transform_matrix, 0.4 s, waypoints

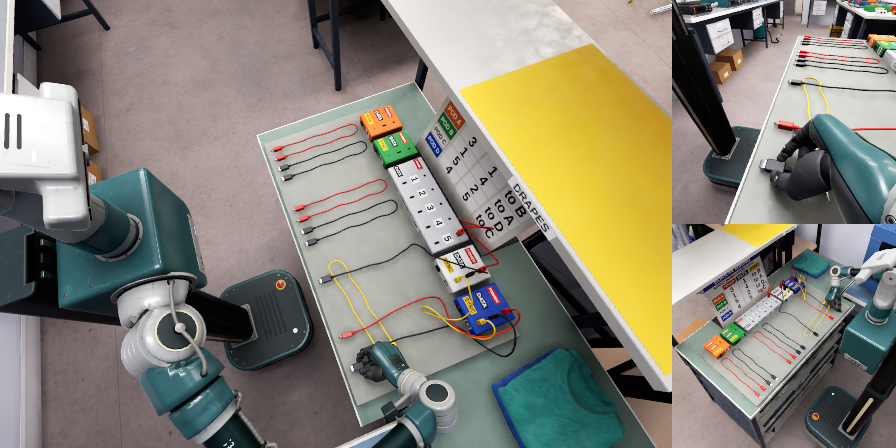R 343 -325 849, -57 7 -82, 11 99 0, 4, tips 15 32 125, 16 58 126, 6 44 65, -10 41 58, -21 40 52. Base. Camera 334 -294 1723, 9 37 -92, 93 -36 -5
matrix: -0.815 0.115 -0.568 0.343 0.094 0.993 0.066 -0.325 0.572 0.000 -0.820 0.849; gripper: 0.004; thumb: 0.015 0.032 0.125; index: 0.016 0.058 0.126; middle: 0.006 0.044 0.065; ring: -0.010 0.041 0.058; little: -0.021 0.040 0.052
base: 0.000 0.000 0.000

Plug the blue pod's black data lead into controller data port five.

matrix: -0.866 0.248 -0.435 0.352 0.222 0.969 0.109 -0.333 0.449 -0.002 -0.894 0.902; gripper: 0.000; thumb: 0.015 0.040 0.123; index: 0.017 0.050 0.124; middle: 0.006 0.045 0.063; ring: -0.010 0.043 0.057; little: -0.022 0.042 0.051
